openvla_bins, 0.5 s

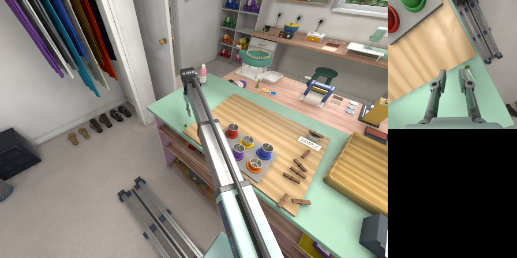R -7 -96 913, 11 79 61, -95 25 -16, 28. Base. Camera 724, 0 -68 -74

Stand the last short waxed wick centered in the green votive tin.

81 139 166 116 82 77 74 128 128 128
